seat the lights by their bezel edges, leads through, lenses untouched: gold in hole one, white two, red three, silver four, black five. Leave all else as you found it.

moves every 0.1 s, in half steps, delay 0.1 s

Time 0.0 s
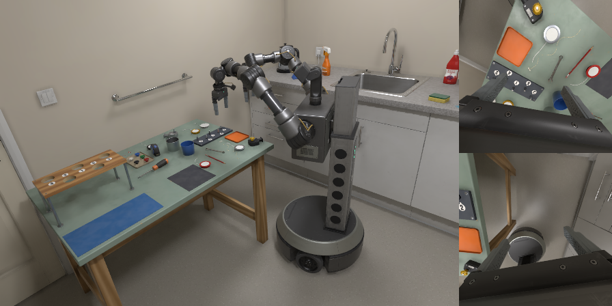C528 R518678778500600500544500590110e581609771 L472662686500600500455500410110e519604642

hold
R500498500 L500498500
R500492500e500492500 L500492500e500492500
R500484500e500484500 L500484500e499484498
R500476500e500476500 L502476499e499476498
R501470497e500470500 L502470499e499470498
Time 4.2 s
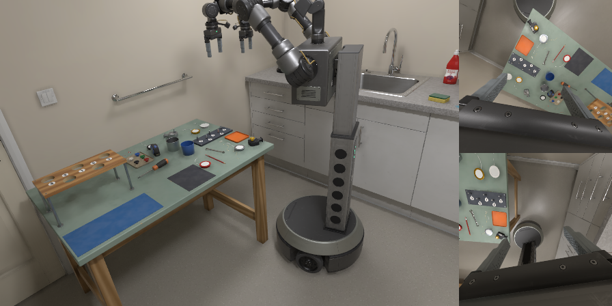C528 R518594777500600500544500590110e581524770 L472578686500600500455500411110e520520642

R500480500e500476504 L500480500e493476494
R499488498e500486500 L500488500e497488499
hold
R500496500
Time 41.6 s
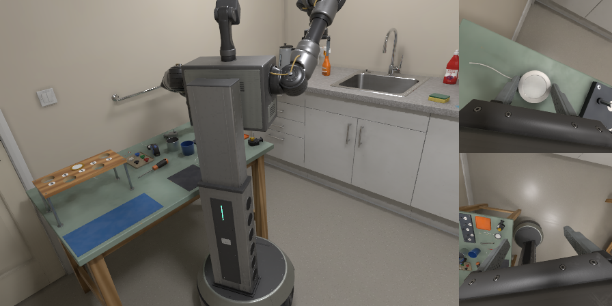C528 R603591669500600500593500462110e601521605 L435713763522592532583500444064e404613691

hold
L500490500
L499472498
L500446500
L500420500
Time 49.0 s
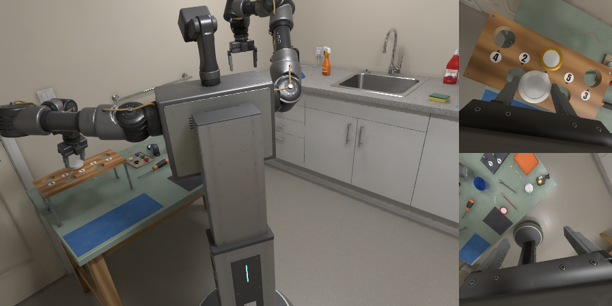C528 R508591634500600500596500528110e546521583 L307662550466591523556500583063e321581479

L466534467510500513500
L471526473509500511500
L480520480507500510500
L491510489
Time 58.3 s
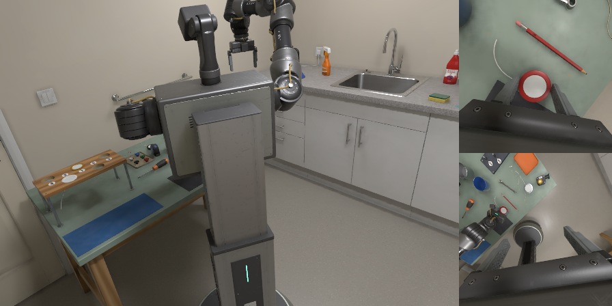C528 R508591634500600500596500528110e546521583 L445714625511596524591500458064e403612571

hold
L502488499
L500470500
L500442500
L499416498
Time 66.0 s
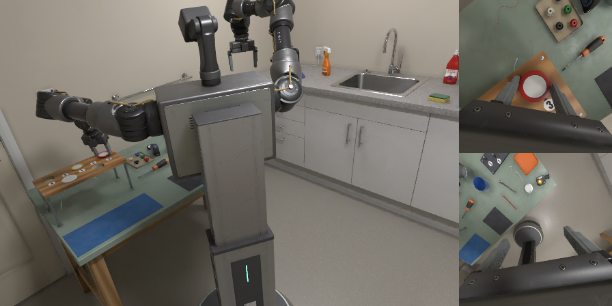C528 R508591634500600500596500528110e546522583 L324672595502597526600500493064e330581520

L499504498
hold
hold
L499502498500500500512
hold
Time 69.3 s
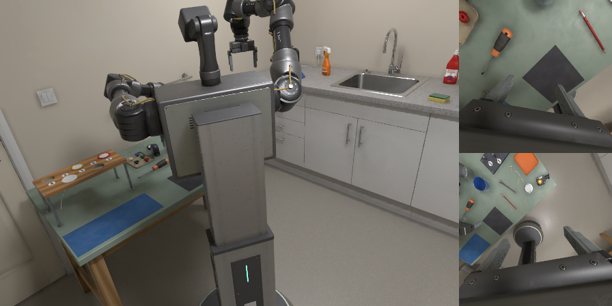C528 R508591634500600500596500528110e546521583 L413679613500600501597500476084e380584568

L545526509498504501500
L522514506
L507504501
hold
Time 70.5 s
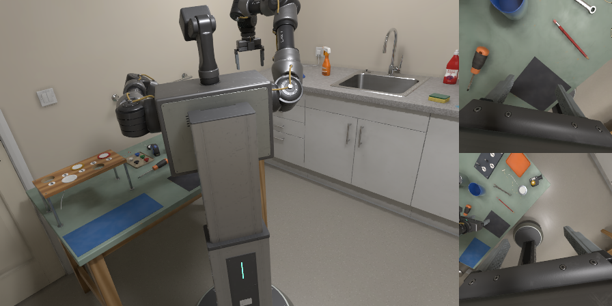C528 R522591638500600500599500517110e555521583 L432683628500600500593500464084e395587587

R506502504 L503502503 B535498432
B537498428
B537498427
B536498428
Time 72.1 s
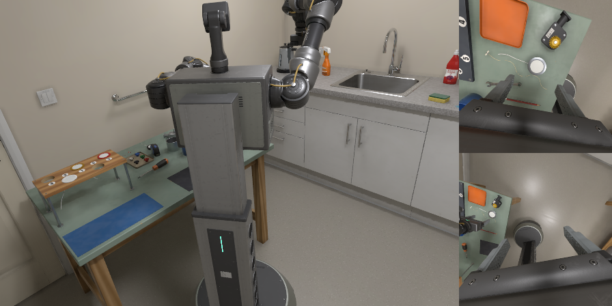C528 R580591639500600500597500477110e587522576 L493684666500600500571500430084e443587644

L502576495
L503592497500502500500
L503592497
L504572498
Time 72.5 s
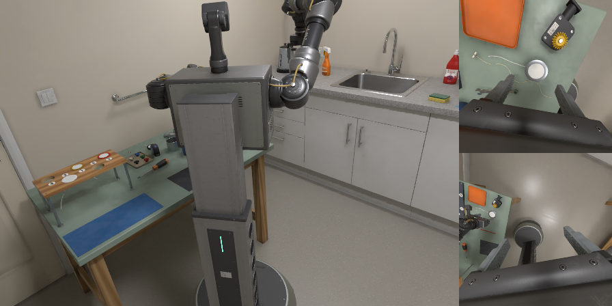C528 R580591639500600500597500477110e587522576 L494702665500600499571500429084e447599642

L502548499
L500526500
L500512500
hold
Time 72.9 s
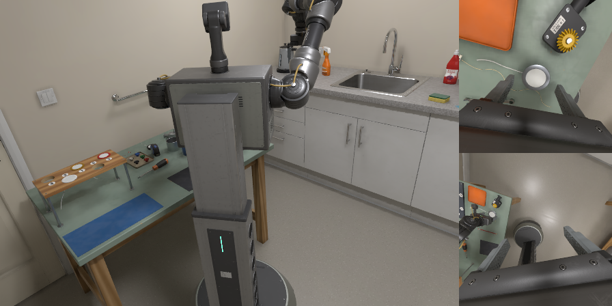C528 R580591639500600500597500477110e587522576 L494708665500600499571500429084e449605640

L500500500
R500500500 L500500500
hold
hold
L500510500500500500497
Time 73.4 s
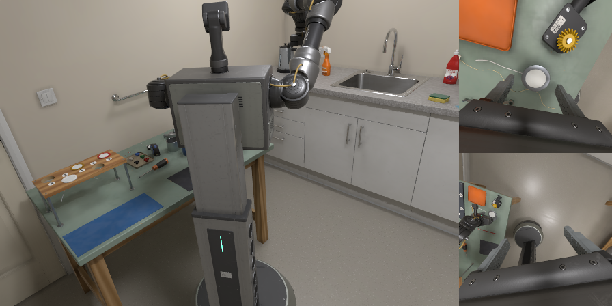C528 R580591639500600500597500477110e587522576 L494708665500600500571500429084e449605640

L503520501502500499493
L503524501
L503522501500500500493
L502518499
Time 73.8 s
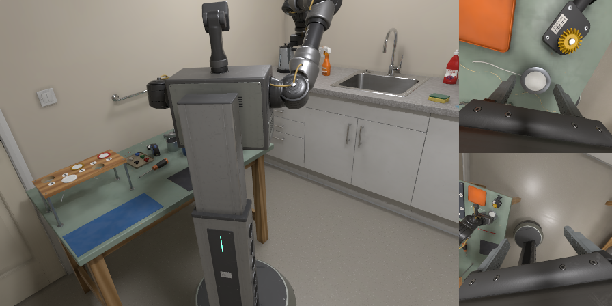C528 R580591639500600500597500477110e587522576 L494712665500600500571500429075e450608639

L500512500
L500508500
hold
hold
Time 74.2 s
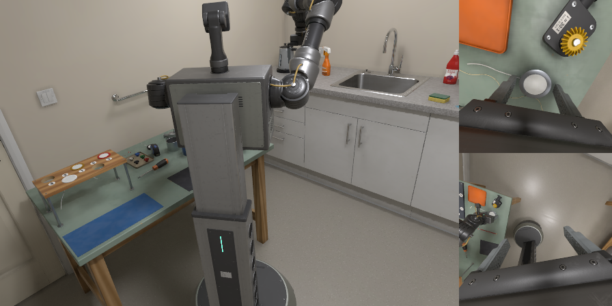C528 R580591639500600500597500477110e587522576 L494714665500600500571500429075e451610639

hold
L500500500500500500477
hold
hold
hold
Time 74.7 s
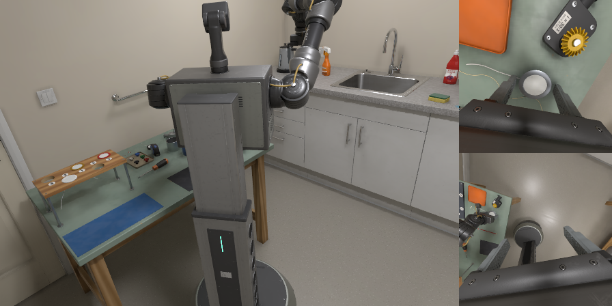C528 R580591639500600500597500477110e587522576 L494714665500600500571500429064e451610639

hold
hold
L500488500
L500468500
L498440501
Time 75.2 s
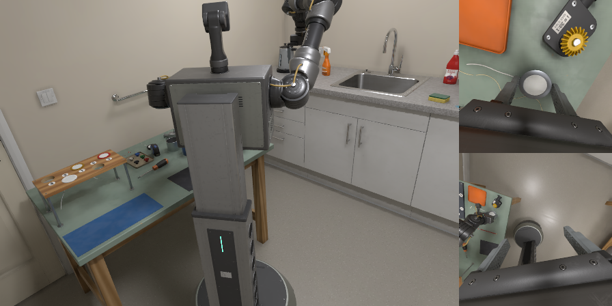C528 R580591639500600500597500477110e587522576 L494713665500600500571500429064e450608639

L500414500
L496394500500500500500
L491386500
L474388505
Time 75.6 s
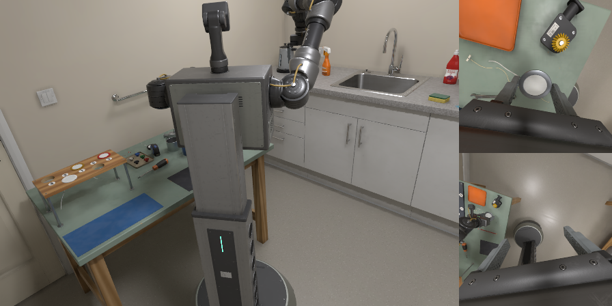C528 R580591639500600500597500477110e587522576 L494695666500600501571500429064e444594643

L451396513
L432406519498502501500e430424509
L419414520
L411420517
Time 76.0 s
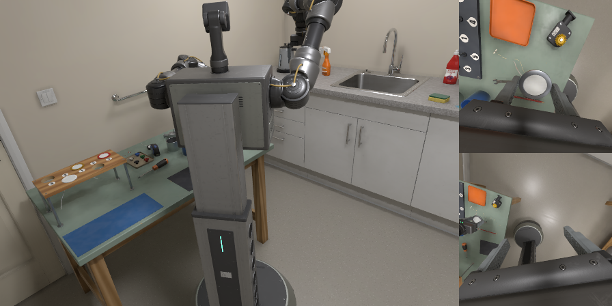C528 R580591639500600500597500477110e587522576 L484675668500600501570500429064e430579645

L410424513498502501500
L408428510
L407430506500502500500
L404432505500502500500e415438476
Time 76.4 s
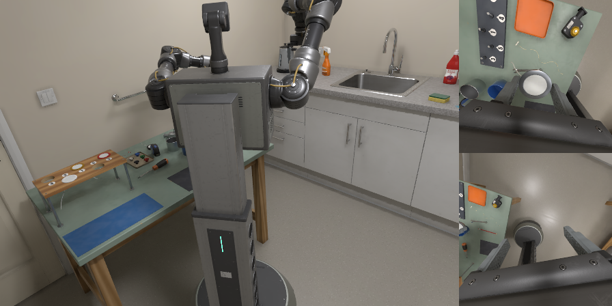C528 R580591639500600500597500477110e587522576 L466659670500600500569500428064e412568643

L402434501e421432469
L400434496
L400436491498502501500
L400438487
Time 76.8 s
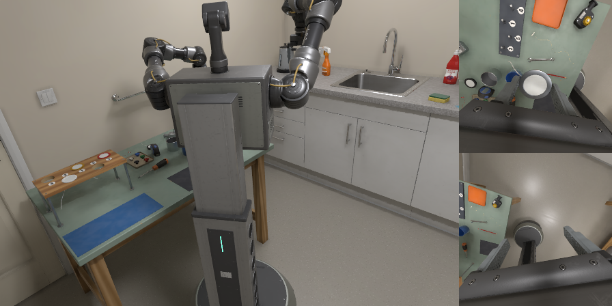C528 R580591639500600500597500477110e587522576 L443644670501600501568500427064e395557636

L401442484e422456451
L404446481501502502500e429454448
L412454478e434466450
L429468477
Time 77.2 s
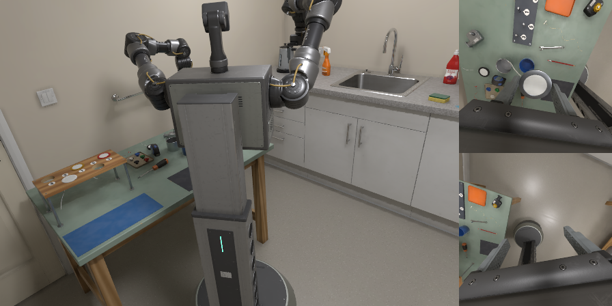C528 R580591639500600500597500477110e587521576 L424633666500600501567501426064e379549625

L452486484498502501500
L473498492
hold
hold
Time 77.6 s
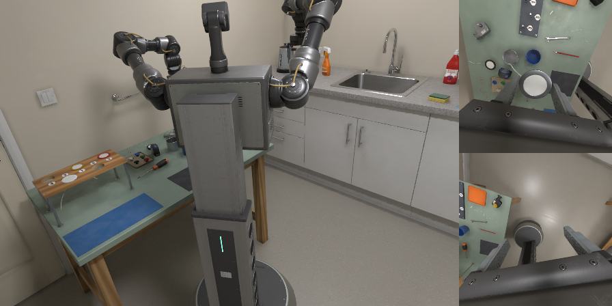C528 R580591639500600500597500477110e587522576 L417632664500600500567500425064e374549622

L502498499
hold
hold
hold
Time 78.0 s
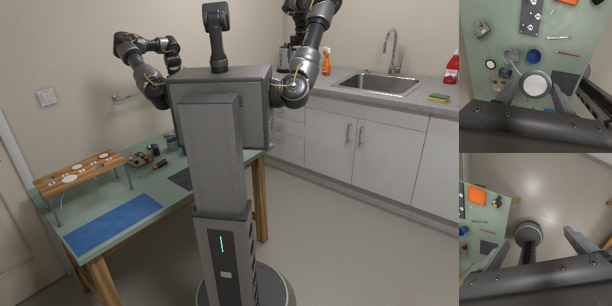C528 R580591639500600500597500477110e587521576 L417632664500600500567500425064e374549622

hold
hold
hold
hold
B500500503
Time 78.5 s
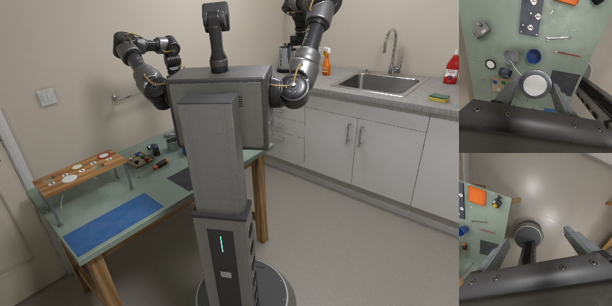C528 R580591639500600500597500477110e587521576 L417632664500600500567500425064e374549622

B500500512
B500500526
R496500502 L496500500 B500500539
L493502499 B500500551
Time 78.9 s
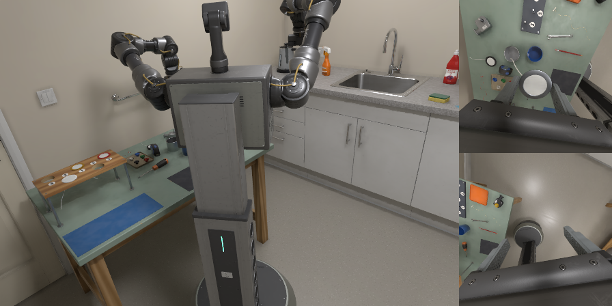C528 R572591646500600500599500483110e583522583 L408632659500600500572500430064e367549614

R492498501 B500500561
L495500498 B500500568
L498498496500498500500 B500500574
B500500577
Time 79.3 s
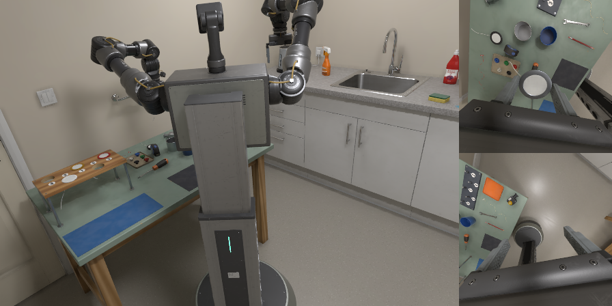C528 R548591659500600500600500500110e568522602 L384632644500600500582500443064e350549590

B500500577
B500500573
B500500570
B500500562
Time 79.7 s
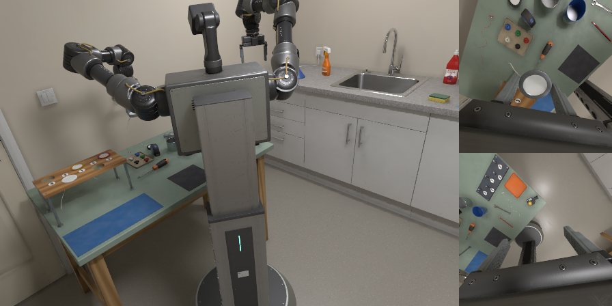C528 R515591670500600500598500522110e548522619 L358632619500600500593500464064e338549559

B499500553
L503498501 B499500542
B500500530
R504500500 L503498503 B500500516
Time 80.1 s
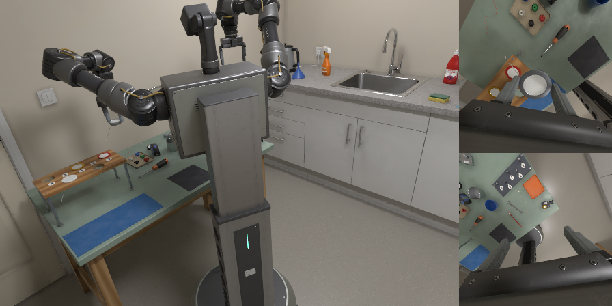C528 R491591673500600500593500537110e534522626 L344632598500600500598500479064e334549540

R505500502 B502500508
L504500505500502500500 B508500513
B516500527
L496502502 B524501541
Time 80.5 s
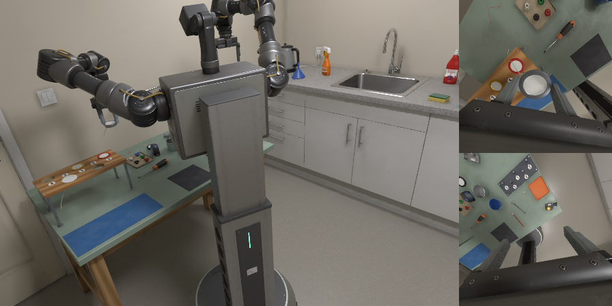C528 R486591675500600500592500540110e528521632 L342631596500600500598500481064e332549536

R488502503 B531502553
L489506500 B536502561
B541502568
R500500500 L499500498500498500500 B543503573
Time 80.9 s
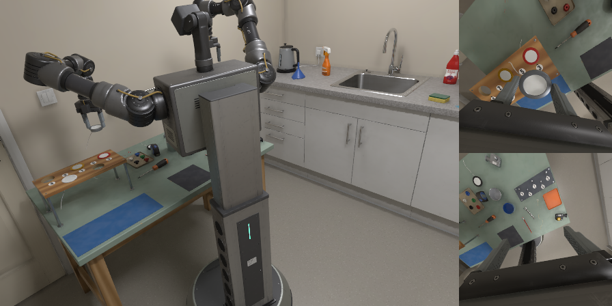C528 R447591688500600500582500557110e500522651 L321632582500600500600500501064e324549522

R500500500 B543503574
B541503571
B538502566
B534502558
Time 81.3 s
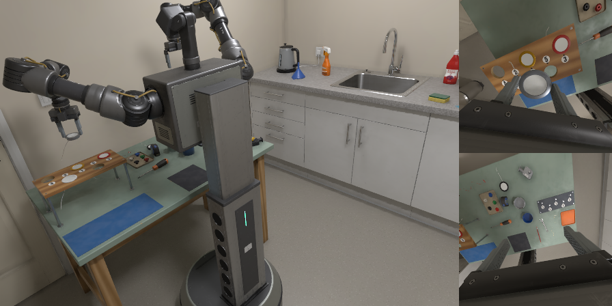C528 R408591692500600500570500572110e463522667 L305632564500600500598500520064e319549504

B528502548
R507498501 L505496502 B520501535
R509498500 B511501519
hold
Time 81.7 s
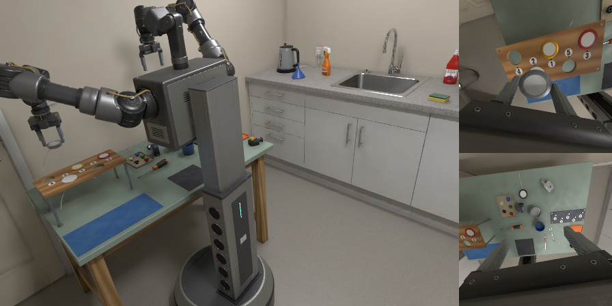C528 R381591691501600500560500580110e443522673 L295632550500600500594500533064e317549494

R512498501 L507494501
R509498500 L505496502
L501500502500502500500
hold
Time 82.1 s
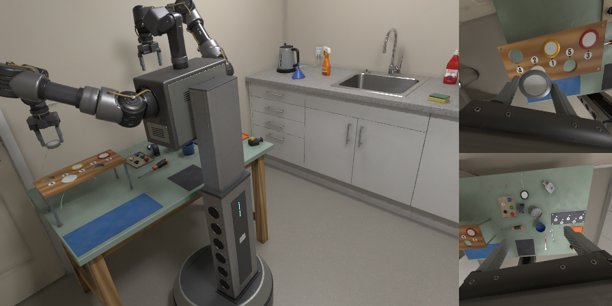C528 R382591691500600500560500580110e443522673 L296632551500600500595500533064e317549495

L497502499
hold
hold
hold
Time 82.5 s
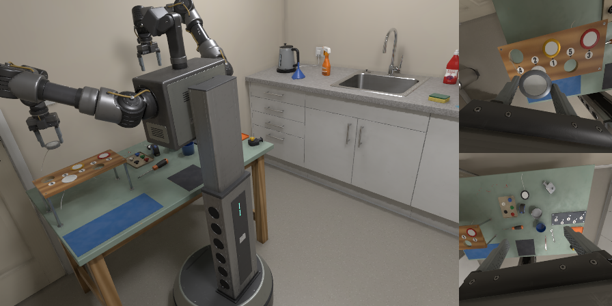C528 R382591691500600500560500580110e443522673 L295632550500600500595500532064e317549495

hold
hold
L499522503 B500500500
L501542506
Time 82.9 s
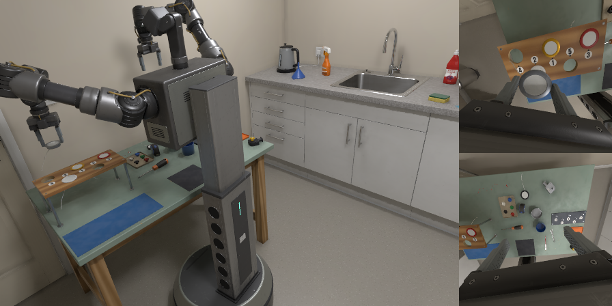C528 R382591691500600500560500580110e443522673 L295632550500600500595500532064e317550495

L501560508
L501566508
L496566502500502500500
L489562496
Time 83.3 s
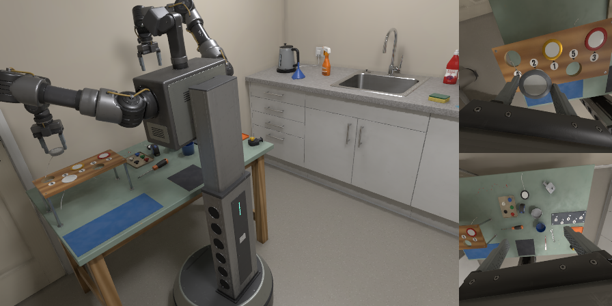C528 R382591691500600500560500580110e443522673 L296644552500600500595500532064e314557497

L479556492
L471552489
L463548490
L457546491504500500500e489542496
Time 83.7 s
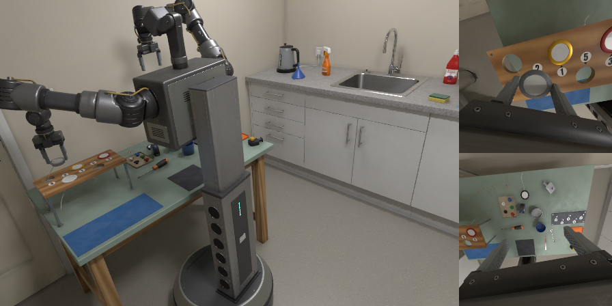C528 R382591691500600500560500580110e443522673 L291656550500600500595500532064e311563498

L450546491511500504500
L445544489516498506500e495550465
L450536491516500506500e498546466
L461526491513500505500
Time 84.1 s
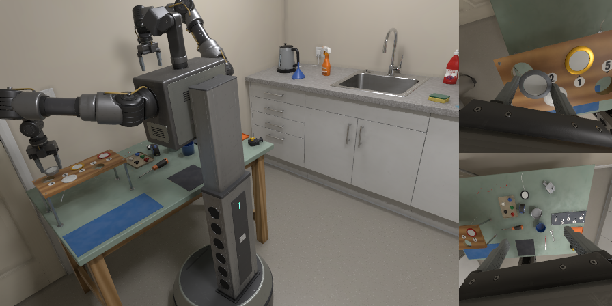C528 R382591691500600500560500580110e443522673 L281665548498600507595499532064e310573494

L477516497511500504500
L488508499
L496502502
L498500501
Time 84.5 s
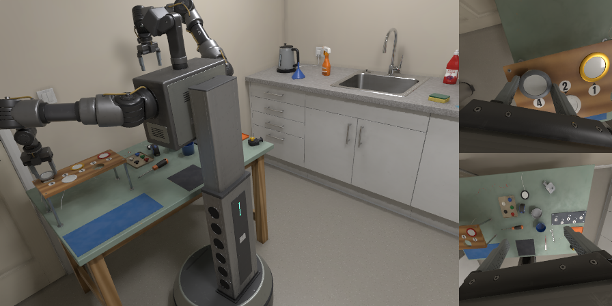C528 R382591691500600500560500580110e443522673 L276668547496599513595500532064e310576491

hold
hold
hold
L498502501501500502500
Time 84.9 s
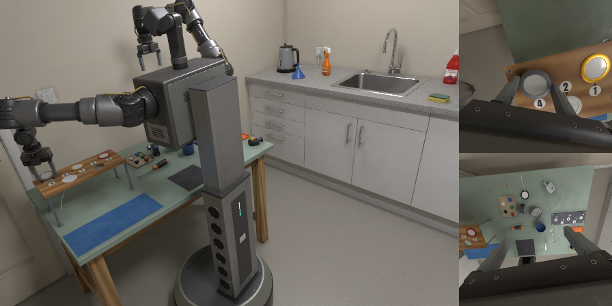C528 R382591691500600500560500580110e443522673 L276668547496599513595500532064e310576491

L496506502
L496508502
L498508501
L502504495
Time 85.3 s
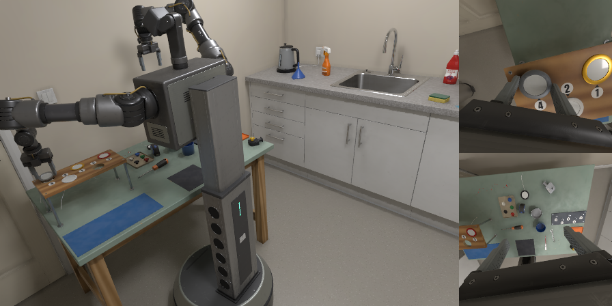C528 R382591691500600500560500580110e443522673 L275670548495599513595500532064e310577492

L503502492
L503500492495500498500
L502502495489500496500
L500502500482500495500
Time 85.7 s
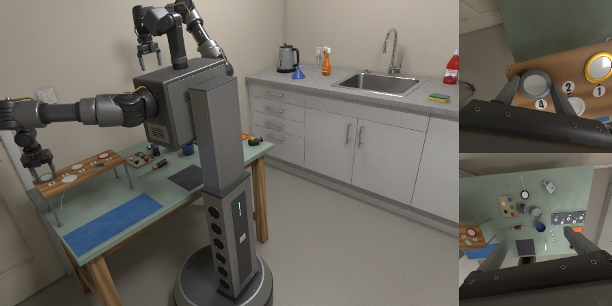C528 R382591691500600500560500580110e443522673 L276670546497599510595500532064e310576493

L500504500481500495500
L498508501486500497500
L498508501493500499500
L498510501
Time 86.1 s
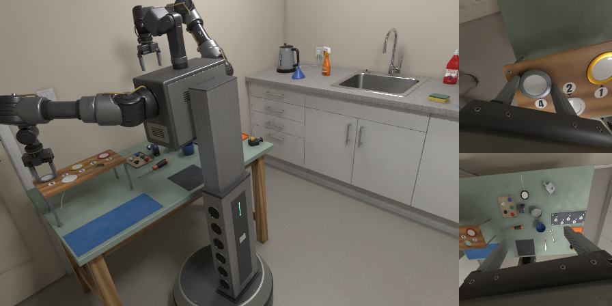C528 R382591691500600500560500580110e443522673 L276672547500600500595500532064e309576501

L498510501
hold
hold
hold
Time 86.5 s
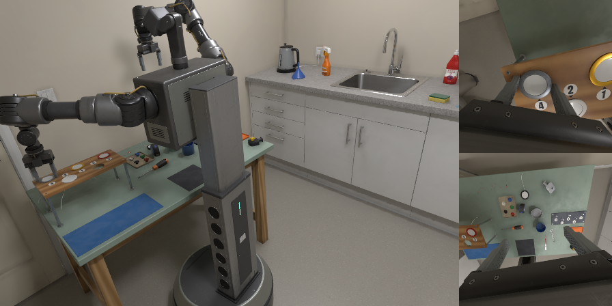C528 R382591691500600500560500580110e443522673 L276673547500600500595500532064e308577502

hold
L498500501502500499512
L500500500
L500500500500500500500
hold
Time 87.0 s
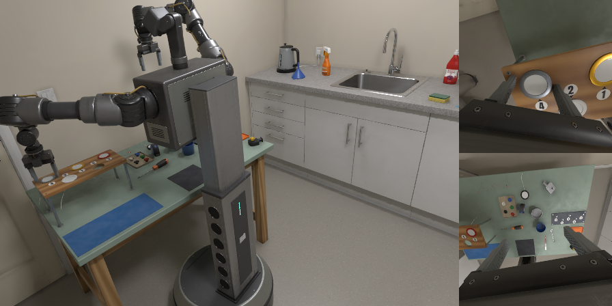C528 R382591691500600500560500580110e443522673 L275673547500600500595500532076e308577502

L503496501
L502482499
L500462500
L500434500
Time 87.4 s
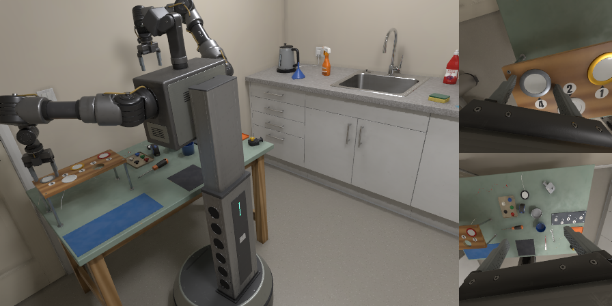C528 R382591691500600500560500580110e443522673 L276670547500600500595500532076e309575501

L500410500
L500396500
L502396505500498500508
L510422528500490500500
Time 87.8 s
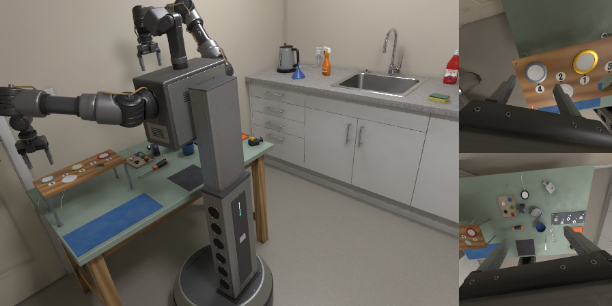C528 R382591691500600500560500580110e443522673 L276648547499600501594500533078e311565499

L517458554499482498500e504468544
L522506575499476498500e498490564
L524540585497472499500
L528560588500472500500
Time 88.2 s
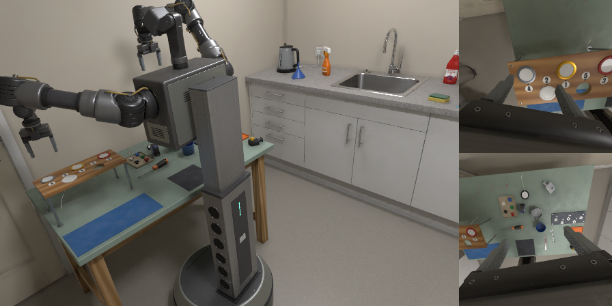C528 R382591691500600500560500580110e443522673 L280650563500600500587500549084e311563510

L524562585500472500500
L522560575502476499500
L521552563502480499500
L516540546501486502500
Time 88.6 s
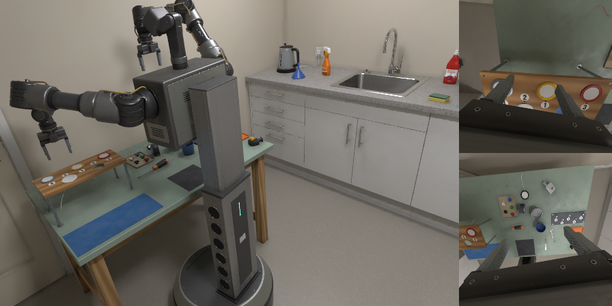C528 R382591691500600500560500580110e443522673 L284660576501600500579499561084e309571524

L510524528501490502500
L504510514
L501504502
hold
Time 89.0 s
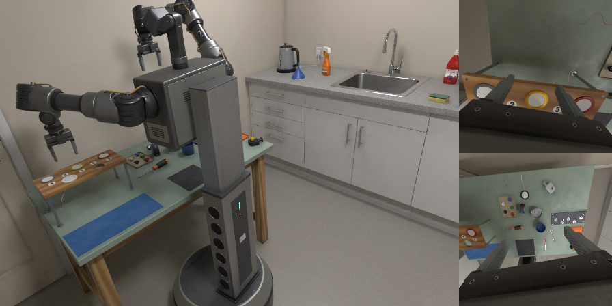C528 R382591691500600500560500580110e443522673 L285664580500600501576500565084e310574527

hold
hold
B500500497
B500500489
